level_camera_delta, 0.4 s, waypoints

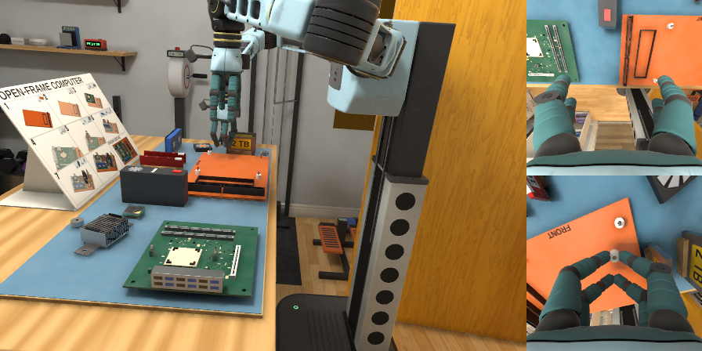R -111 326 1156, -1 100 0, 36 0 93, 8, tips 19 -11 130, 19 12 131, -19 5 128, -19 -6 128. L -75 154 820, 0 100 0, 3 0 100, 112, tips 19 66 131, 19 -66 131, -19 -66 131, -19 66 131. Base. Camera 396, 2 35 94, 100 -6 0

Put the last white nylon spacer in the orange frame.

R618500498500540499492t500509497i500484493m500491496r500508496 L500500500500500500500 B500500500
